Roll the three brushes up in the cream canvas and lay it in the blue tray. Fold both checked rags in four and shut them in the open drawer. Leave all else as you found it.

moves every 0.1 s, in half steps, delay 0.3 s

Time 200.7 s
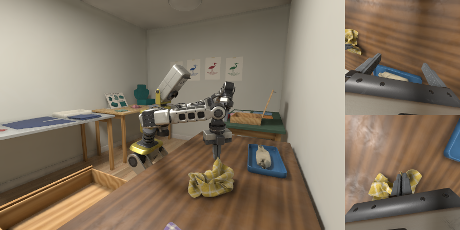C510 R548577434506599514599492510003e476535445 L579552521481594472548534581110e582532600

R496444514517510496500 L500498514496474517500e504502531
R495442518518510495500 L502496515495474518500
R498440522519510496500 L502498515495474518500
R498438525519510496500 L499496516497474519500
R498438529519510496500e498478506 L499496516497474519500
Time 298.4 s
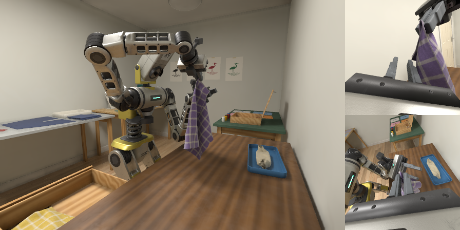C510 R530491453540554574588500452008e436468409 L545506452535480408421546460026e512580535

hold
hold
hold
hold
hold
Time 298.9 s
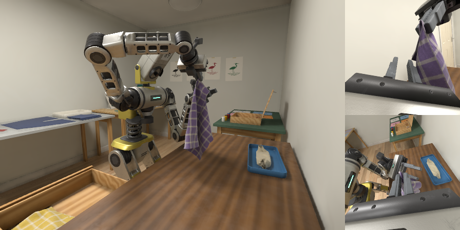C510 R530491453540554574588500452008e436468409 L545506452535480408421546460026e512580535

hold
hold
L497502493
L494506487
L492508483e496500500
L492508483e502498501
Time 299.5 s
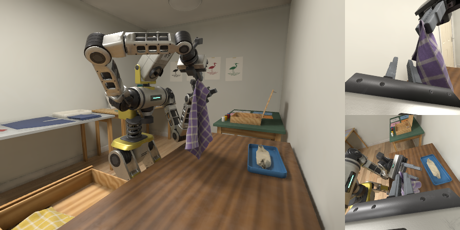C510 R530491453540554574588500452008e436468409 L545506452535480408421546460026e512580535

L492508486e505498503
L493506489e506498502
L495504492502500501500e504498500
Le503498499
hold
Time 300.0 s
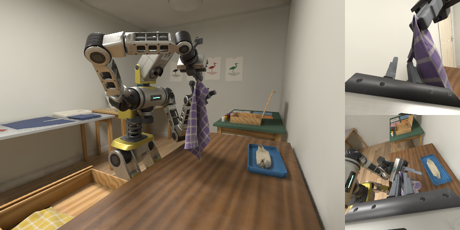C510 R530491453540554574588500452008e436468409 L543508448535479408421546460026e511580535

hold
hold
hold
hold
hold
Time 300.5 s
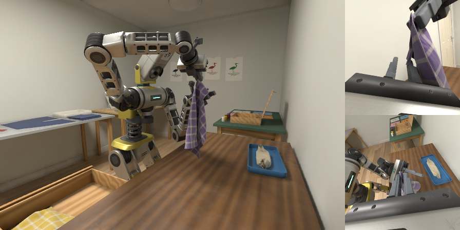C510 R530491453540554574588500452008e436468409 L543508447535480408420546460026e512580535

hold
hold
hold
hold
hold
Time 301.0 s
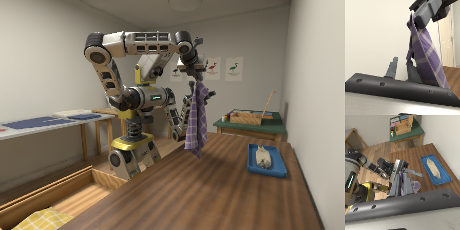C510 R530491453540554574588500452008e436468409 L543508447535480408420546460026e512580535

hold
hold
hold
hold
hold
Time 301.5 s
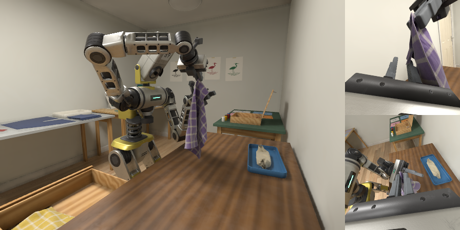C510 R530491453540554574588500452008e436468409 L543508447535480408420546460026e512580535

hold
L494494501
L490490505
L486486508
L485484509
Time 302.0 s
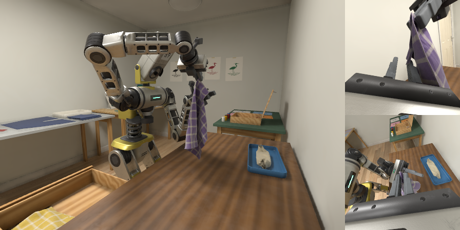C510 R530491453540554574588500452008e436468409 L543508447535480408420546460026e512580535

L486484508
L488488504
L493492503
hold
L500500500
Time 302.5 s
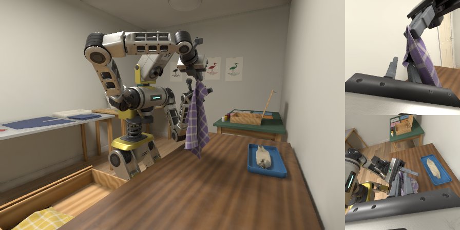C510 R530491453540554574588500452008e436468409 L539505449535480408420546460026e510579532

hold
hold
hold
hold
hold
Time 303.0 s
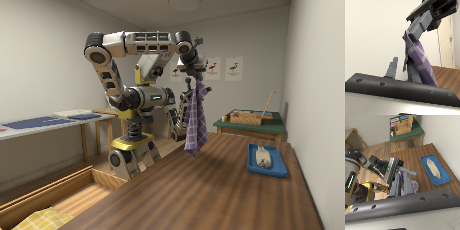C510 R530491453540554574588500452008e436468409 L538504449535480408420546460026e510579531

hold
hold
hold
hold
hold
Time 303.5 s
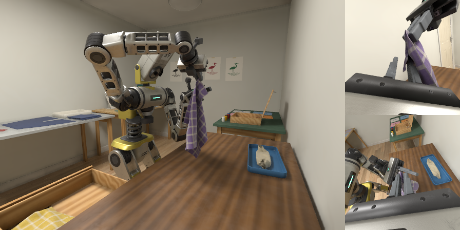C510 R530491453540554574588500452008e436468409 L538504449535480408420546460026e510579531

hold
hold
hold
hold
hold
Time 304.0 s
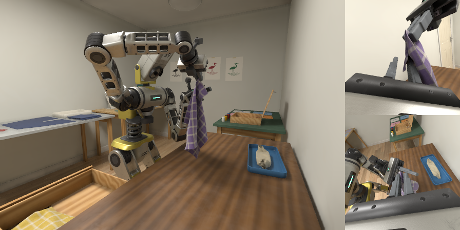C510 R530491453540554574588500452008e436468409 L538504449535480408420546460026e510579531

hold
hold
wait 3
L500500500500500500474
hold
hold
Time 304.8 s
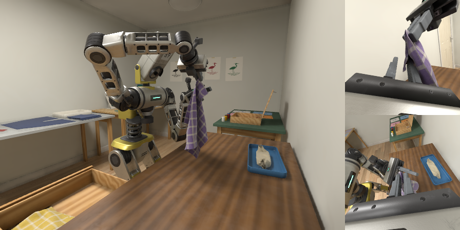C510 R530491453540554574588500452008e436468409 L538504449535480408420546460026e510579531

hold
hold
hold
hold
hold
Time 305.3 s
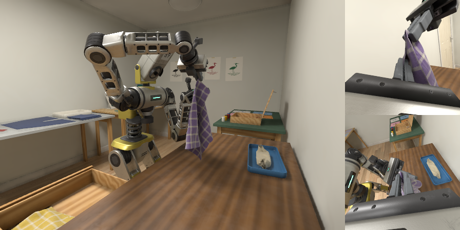C510 R530491453540554574588500452008e436468409 L538504449535480408420546460002e510579531

hold
hold
hold
hold
hold
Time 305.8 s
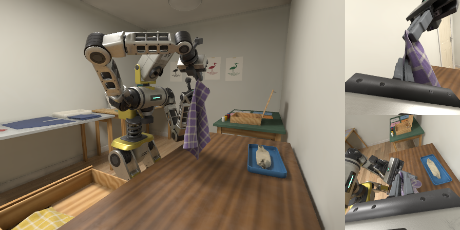C510 R530491453540554574588500452008e436468409 L538504449535480408420546460002e510579531

hold
hold
hold
hold
hold
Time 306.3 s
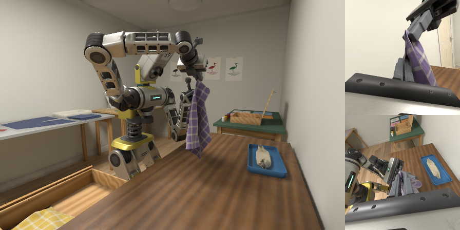C510 R530491453540554574588500452008e436468409 L538504449535480408420546460002e510579531

hold
hold
hold
hold
hold
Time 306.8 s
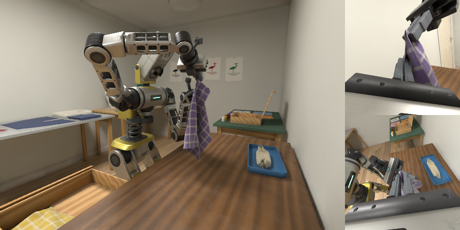C510 R530491453540554574588500452008e436468409 L538504449535480408420546460002e510579531

hold
hold
hold
hold
hold
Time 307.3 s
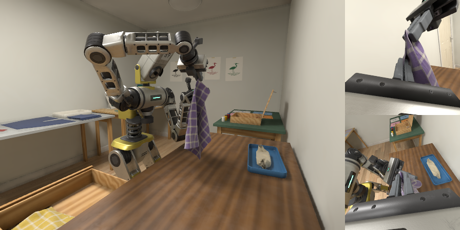C510 R530491453540554574588500452008e436468409 L538504449535480408420546460002e510579531

hold
hold
hold
hold
hold
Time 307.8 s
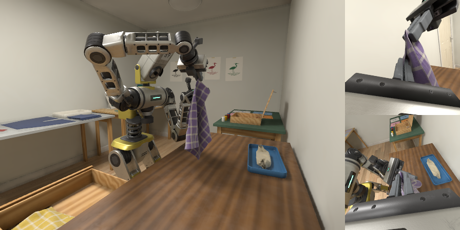C510 R530491453540554574588500452008e436468409 L538504449535480408420546460002e510579531

hold
hold
hold
hold
R500500500500500500540
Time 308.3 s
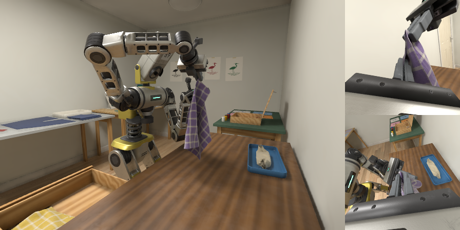C510 R530491453540554574588500452008e436468409 L538504449535480408420546460002e510579531

R500500500500500500540
R500500500500500500521
hold
hold
hold
hold
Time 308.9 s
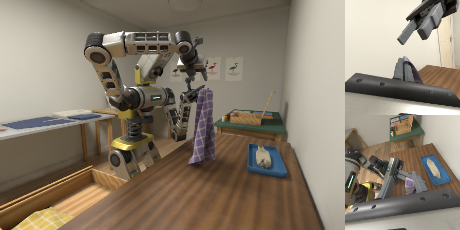C510 R530491453540554574588500452049e436468409 L538504449535480408420546460002e510579531

hold
hold
hold
R495496492 L503494507507498500500
R490492482 L506488516514498500500e534480488
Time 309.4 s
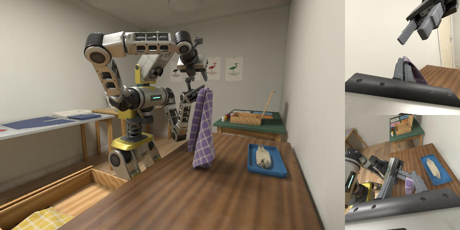C510 R530491453540554574588500452049e436468409 L538504449535480408420546460002e510579531

R486490477 L506484520520498498500
R486490477 L508484524522498500500
R484490476 L508482524524498499500
R486490474 L508480524524498499500
R486492474 L508482524527498498500
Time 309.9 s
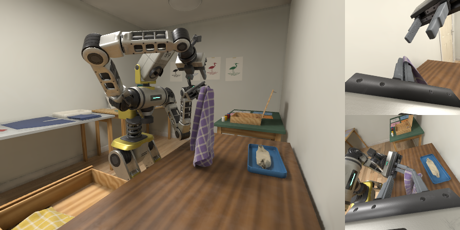C510 R528490449540554574588500452049e434469408 L540501453536491407421551464002e516575529

R484496476 L509482523529498499500e552436474
R486498477500498500500 L508482521531498500500e553430477
R488498478 L506482520532498499500e555424485
R488500478502500501500 L508482521532498499500e557418496
R486500477503500499500 L507482523534498498500e554414501
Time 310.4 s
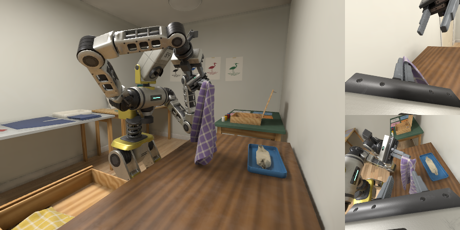C510 R523488442540554574588500452049e431471407 L542496459538514408423559477002e529561522

R487500475 L505480522534498498500e572400532
R487500475 L505480522534498498500e586386566
R490500479 L508482524533498500500e570378576
R488500481501500498500 L506482525533498500500e546386565
R487502480 L505482522533498500500e524396551
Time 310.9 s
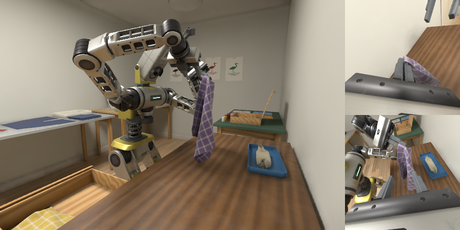C510 R520488435540553575588500453049e428473405 L544491465540541418424565496002e545537522

R488502481503500499500 L504482519533498500500e511404542
R492500483 L504482519532498499500e501410536
R492502483 L503484518532498499500e494418532
R491502485 L501484517532498499500e487422527
R491502487501500498500 L502484515529498499500e482426524
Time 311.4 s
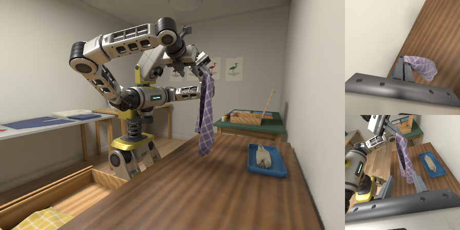C510 R516488430541551576588500453049e426476404 L546486472543564437425564514002e557507539

R495502490 L501486513526500500500e478434519
R496502491 L501486513524500499500e475440513
R495502492502500501500 L501486510524498499500e473446509
R496502495 L499488509523498498500e472450506
R497502493 L498492506520500498500e473458504
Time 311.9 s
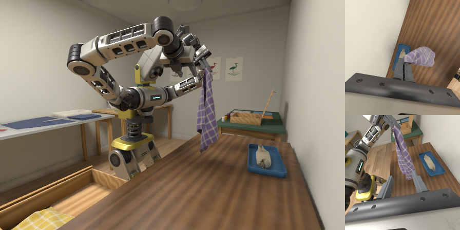C510 R514488426541551576588500453049e424478403 L546482476545579458425559530002e553485546

R498502496501500498500 L500492504517500499500e476464501
L501494503e484478499
L500498500503500499500
R500500500
hold
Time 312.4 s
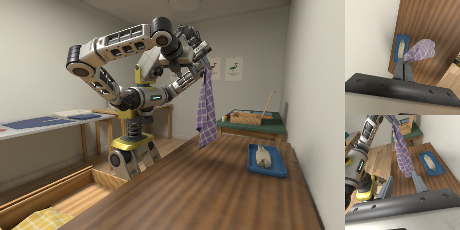C510 R514489425541549577588500453049e424479403 L546479478546585474425553540002e546472548

hold
hold
R501500498
R498504492500502500500
R494508484500506500500
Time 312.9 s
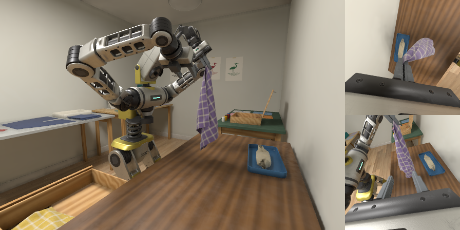C510 R513489425541549577588500453049e424479402 L546479478547585474426553540002e545472548

R488512474500510500500
R483518463499512497500e469514500
R480524457500514496500e462518500
R478530453502516497500e461526499
R475538451504518498500e459534498
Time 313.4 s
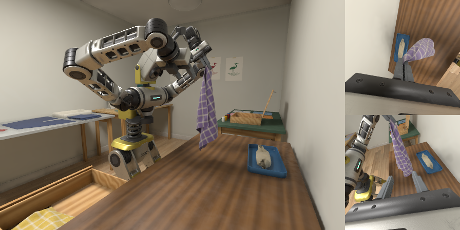C510 R512491420545549574585500448049e421481402 L546479478547585474426553540002e545472548

R473544452504518498500e457542497
R476552456507516497500e460548496
R480562464508514498500e468554494
R488566474509510496500e477560492
R496570488509506496500e484562492
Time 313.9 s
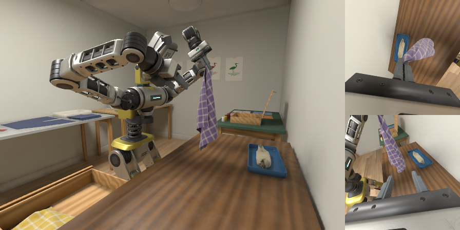C510 R505501407559545567576499435049e410490401 L546479478547585474426553540002e545472548

R504572500509504496500e491566492
R514572516509498496500e502568489
R524570529509494496500e514564490
R531566541507492497500e521560490 Le500500500
R532558551504488498500e526552488
